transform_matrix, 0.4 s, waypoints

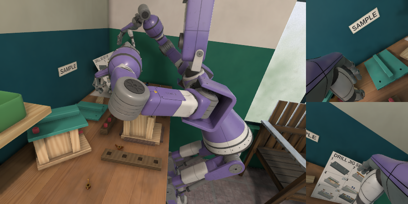R 527 -304 366, 0 0 -100, 97 -26 0, 96, tips 15 -12 123, 21 106 124, 4 106 125, -13 107 122. L 515 91 200, 3 -3 -100, -100 -5 -3, 23, tips 15 -28 124, 24 -66 125, 7 -65 125, -10 -40 66. Base. Camera 236 760 516, 6 -89 -45, -99 -12 11
right matrix: 0.260 0.966 0.000 0.527 0.966 -0.260 0.002 -0.304 0.002 0.000 -1.000 0.366; gripper: 0.096; thumb: 0.015 -0.012 0.123; index: 0.021 0.106 0.124; middle: 0.004 0.106 0.125; ring: -0.013 0.107 0.122
left matrix: 0.050 -0.998 0.033 0.515 -0.998 -0.051 -0.035 0.091 0.037 -0.031 -0.999 0.200; gripper: 0.023; thumb: 0.015 -0.028 0.124; index: 0.024 -0.066 0.125; middle: 0.007 -0.065 0.125; ring: -0.010 -0.040 0.066
base: 0.000 0.000 0.000

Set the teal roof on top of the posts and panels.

right matrix: 0.260 0.966 0.000 0.528 0.966 -0.260 0.002 -0.303 0.002 0.000 -1.000 0.366
left matrix: -0.404 -0.915 0.016 0.556 -0.915 0.403 -0.030 0.064 0.021 -0.027 -0.999 0.163; gripper: 0.037; thumb: 0.015 -0.021 0.124; index: 0.024 -0.073 0.125; middle: 0.007 -0.073 0.125
